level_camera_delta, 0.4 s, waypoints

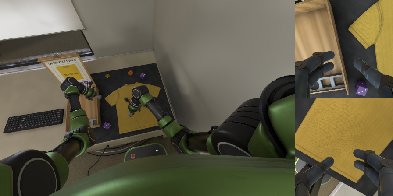R -85 850 316, -2 99 14, 59 -11 80, 36, tips 0 -27 145, 12 26 147, -12 26 147. L -391 845 411, -5 99 13, 100 6 -8, 35, tips 0 27 146, 12 -26 146, -12 -26 146. Base. Head -12 64. Camera 1011, 0 90 44, 100 0 0

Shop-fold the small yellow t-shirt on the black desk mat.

R429459425490535501501t500500500i500501500m500501500 L533462544492439493501t500500500i500500500m500500500 B500500500
